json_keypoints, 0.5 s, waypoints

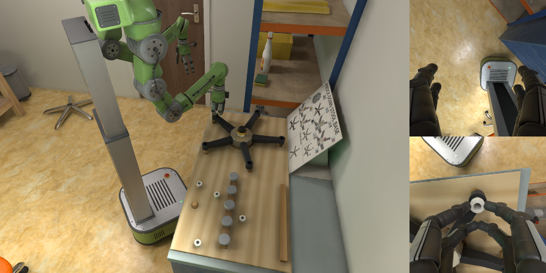R 423 -141 89, 0 0 -100, 71 71 0, 18, tips 18 -17 146, 18 17 146, -18 6 143, -18 -6 143. L 427 275 163, 0 0 -100, 0 -100 0, 126, tips 18 74 147, 18 -74 147, -18 -74 147, -18 74 147. Base. Camera -169 -1098 991, 33 64 -70, 88 -48 -2
{"right": {"points": [423.0, -140.3, 208.7, 409.8, -154.0, 88.7, 436.5, -127.3, 88.6], "thumb": [18.4, -16.9, 146.0], "index": [18.4, 16.8, 145.9], "middle": [-18.4, 5.6, 142.9], "ring": [-18.4, -6.0, 142.8]}, "left": {"points": [427.4, 275.5, 283.4, 427.2, 202.4, 163.4, 427.1, 348.5, 163.3], "thumb": [18.4, 74.0, 146.6], "index": [18.4, -74.0, 146.6], "middle": [-18.4, -74.0, 146.6], "ring": [-18.4, 74.1, 146.5]}, "base": [0.0, 0.0, 0.000]}

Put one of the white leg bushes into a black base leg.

{"right": {"points": [422.7, -140.5, 201.6, 415.0, -148.8, 81.6, 431.2, -132.7, 81.7], "thumb": [18.7, -4.8, 141.0], "index": [20.4, -2.4, 137.7], "middle": [-18.4, -3.3, 138.8], "ring": [-18.4, 3.0, 138.7]}, "left": {"points": [427.3, 275.5, 283.3, 427.1, 202.5, 163.3, 427.1, 348.6, 163.4], "index": [18.4, -74.1, 146.5], "middle": [-18.4, -74.1, 146.5]}}
